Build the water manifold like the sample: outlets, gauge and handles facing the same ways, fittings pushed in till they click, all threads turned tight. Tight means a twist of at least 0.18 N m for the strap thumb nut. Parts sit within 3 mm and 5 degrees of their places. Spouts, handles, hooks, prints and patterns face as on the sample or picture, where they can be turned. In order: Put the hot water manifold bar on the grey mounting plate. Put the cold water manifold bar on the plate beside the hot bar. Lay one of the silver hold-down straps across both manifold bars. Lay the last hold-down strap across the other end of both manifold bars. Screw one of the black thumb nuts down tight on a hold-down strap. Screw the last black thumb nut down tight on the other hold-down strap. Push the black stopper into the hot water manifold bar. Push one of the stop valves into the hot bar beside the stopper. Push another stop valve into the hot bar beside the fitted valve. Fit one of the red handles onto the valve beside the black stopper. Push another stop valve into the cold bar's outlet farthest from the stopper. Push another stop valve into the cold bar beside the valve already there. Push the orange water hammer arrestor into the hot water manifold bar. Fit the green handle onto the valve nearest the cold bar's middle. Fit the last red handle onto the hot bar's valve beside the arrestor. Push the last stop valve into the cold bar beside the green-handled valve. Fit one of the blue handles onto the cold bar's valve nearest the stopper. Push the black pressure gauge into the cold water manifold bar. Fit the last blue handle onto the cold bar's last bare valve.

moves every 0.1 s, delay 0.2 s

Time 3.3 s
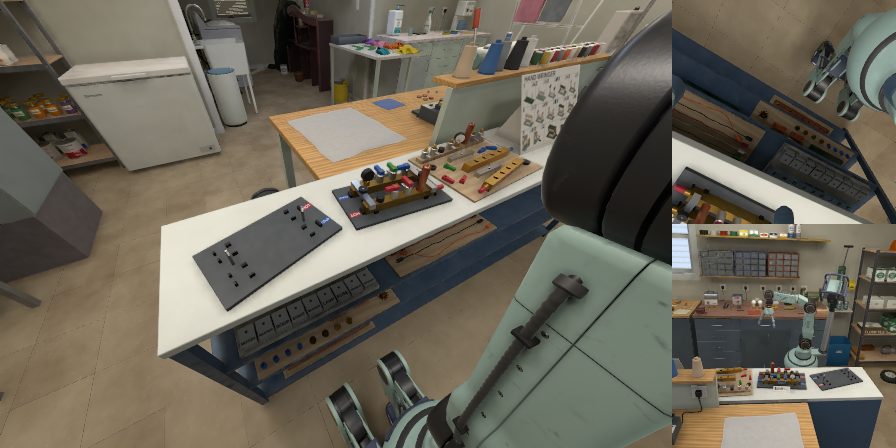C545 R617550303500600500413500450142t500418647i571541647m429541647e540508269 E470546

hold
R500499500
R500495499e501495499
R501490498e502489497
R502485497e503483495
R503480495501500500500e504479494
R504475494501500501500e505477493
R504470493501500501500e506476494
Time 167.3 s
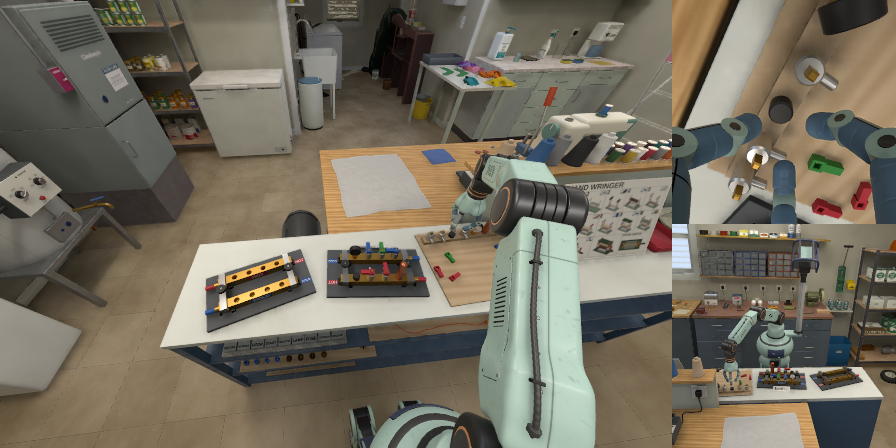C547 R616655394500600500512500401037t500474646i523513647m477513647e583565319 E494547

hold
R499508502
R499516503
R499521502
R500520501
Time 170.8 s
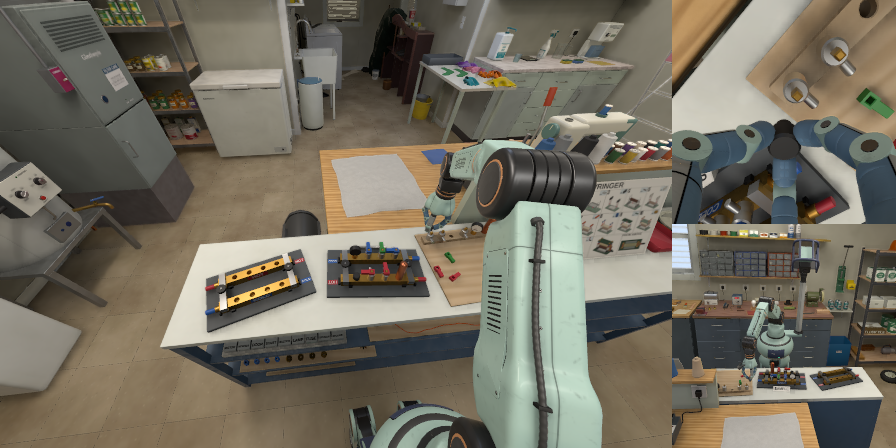C547 R584649388501600500540500408016t500484645i514508646m486509646e566547314 E494547

R440496488499479500500
R440497488499478500500
R439496487500478501500
R440496487500478501500
R440496488500478501500
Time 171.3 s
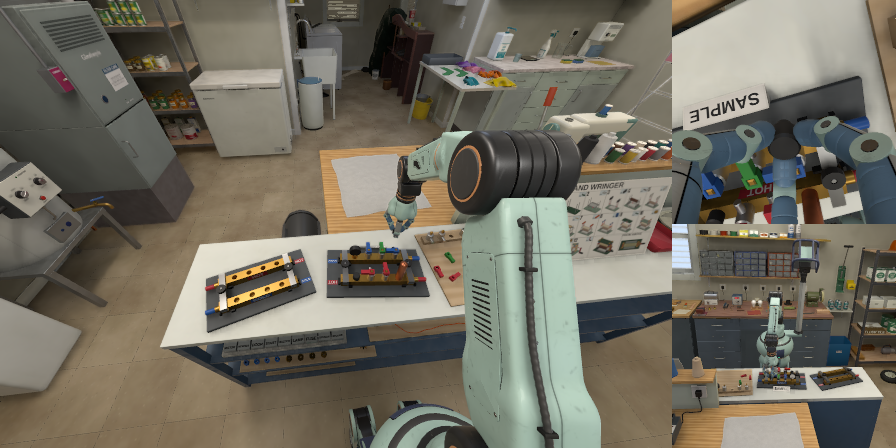C547 R551647382501600500572499430016t500484645i514508646m486509646e550538309 E494547

R441497488499478501500
R440496488499478500500
R440496488500479500500
R440496488500479501500
R439496487500479501500
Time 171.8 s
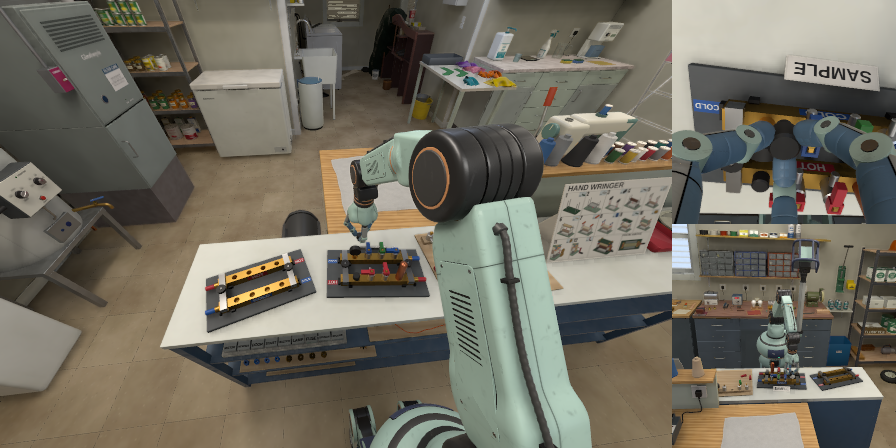C547 R517645375501600500594499466016t500484645i514508646m486509646e536536305 E494547

R440497487500480501500
R441497488500480501500
R440497488499481501500
R440497488499483500500
R440499488500484500500
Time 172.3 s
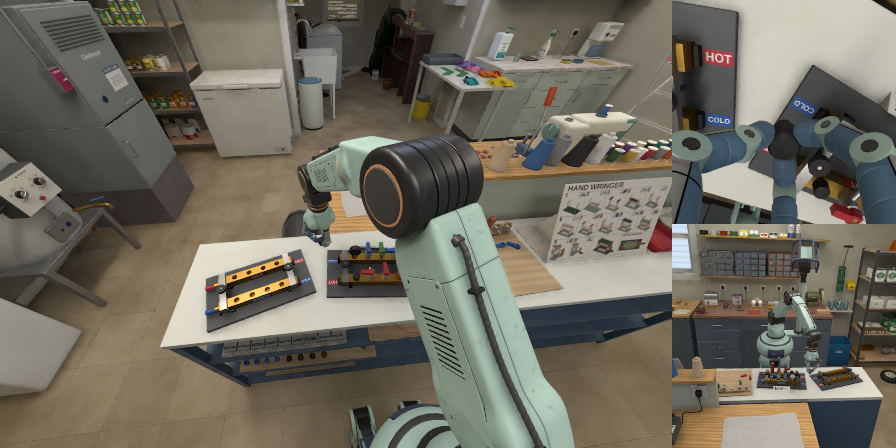C547 R488644369501600500600499501016t500484645i514508646m486509646e521538302 E494547

R442503488500485501500
R451513489500488501500
R464526492500492501500
R479532496500495501500
R491530498
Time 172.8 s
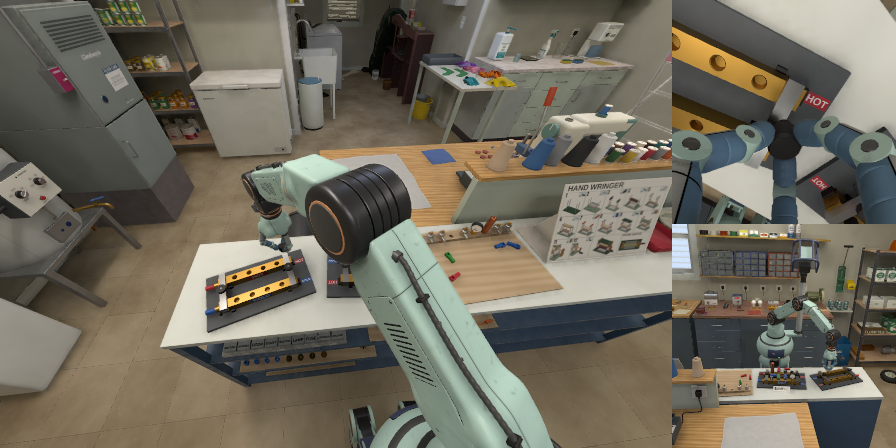C547 R453645362501600500594499533016t500484645i514508646m486509646e505549301 E494547

R498520500
R500509500
hold
hold
hold
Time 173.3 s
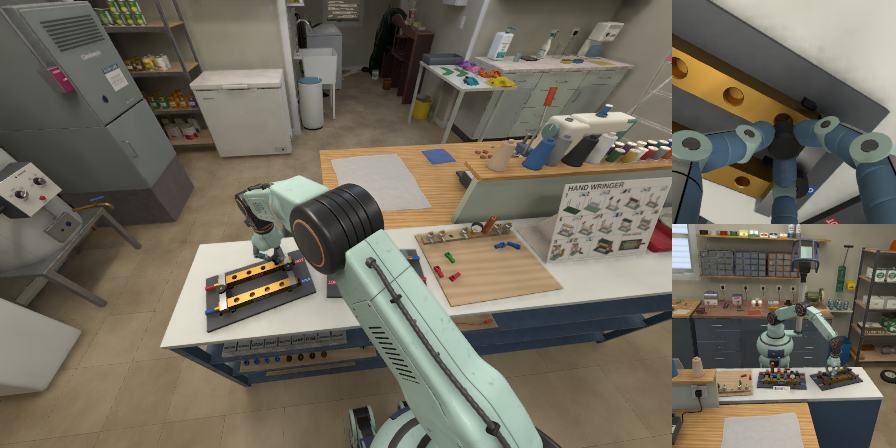C547 R447657361500600500593500537016t500484645i514508646m486509646e500557303 E494547

R501503500500500499500
R501506499500500498500
R500508499
R500509499t500529481i464478466m536477466
R500509500
R500509500
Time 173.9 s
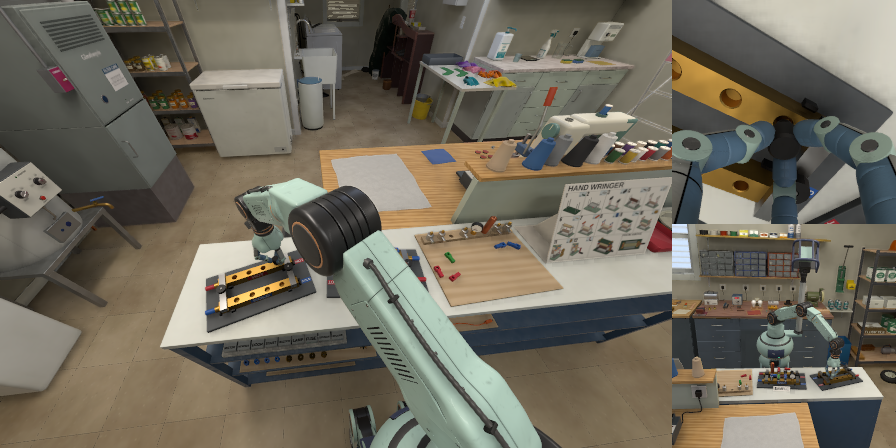C547 R448659360502600500593498537016t500484645i514508646m486509646e499558304 E494547

R500509500
R501509500
R501513500
R500516500
Rt500530480i464479467m536479467
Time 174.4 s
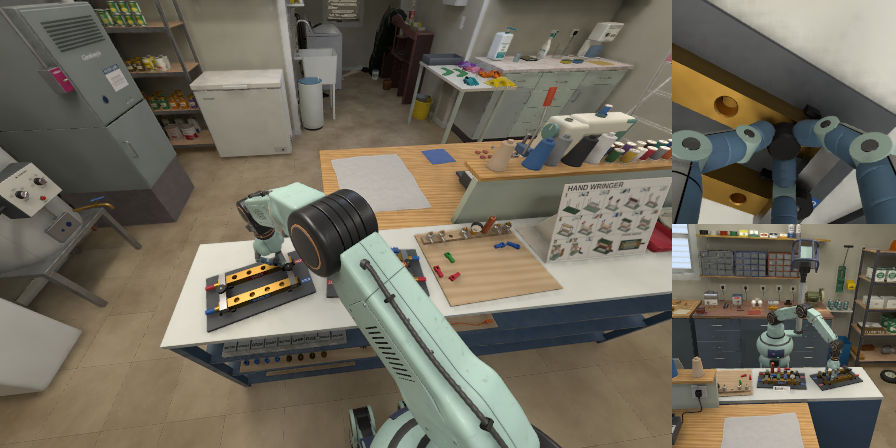C547 R447663361501600500593499537016t500484645i514508646m486508646e498560305 E494547

hold
R501510500
R501504500
R501501500
R501500500
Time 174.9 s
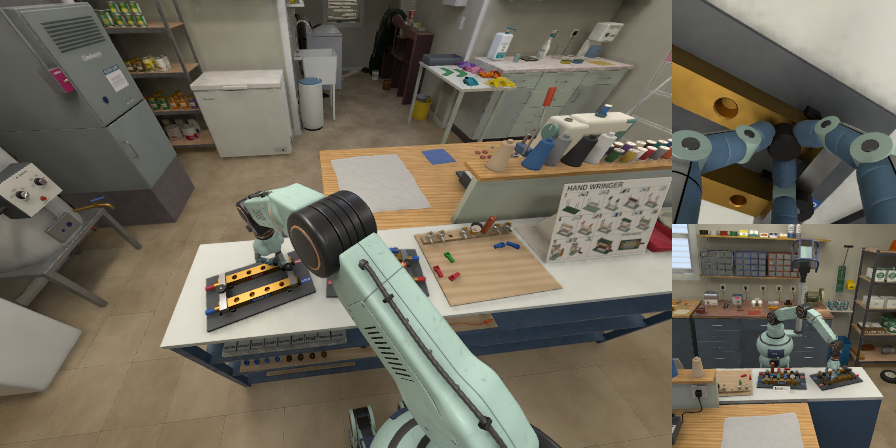C547 R447663361502600500593498537016t500484645i514508645m486509645e498561305 E494547

R501499500
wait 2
Rt500516492i479488487m521488487
Rt500501500i499500500m501500500
Rt500498500i502501500m498501500
Rt500496500i503502500m497502500
Rt500495500i505503500m495503500
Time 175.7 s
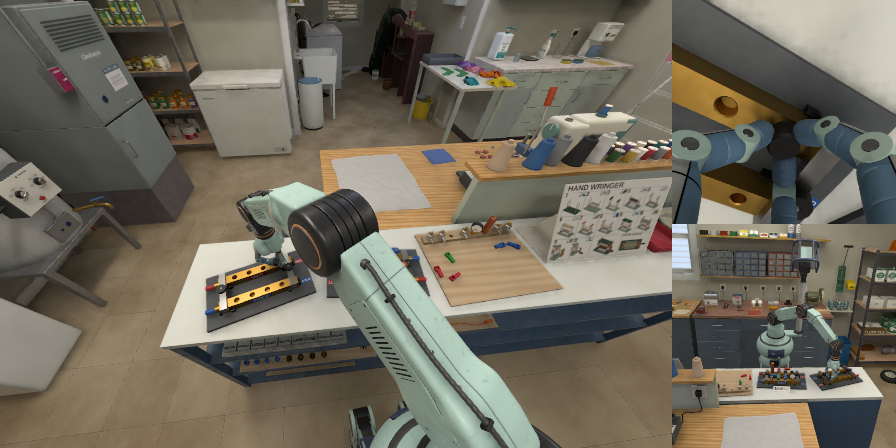C547 R448662361502600500593499537018t500483645i515508646m485509646e499560304 E494547

Rt500493500i506504500m493504500
Rt500496500i504503500m492505500
Rt500498501m492506501
Rm491506502
Rm490507502
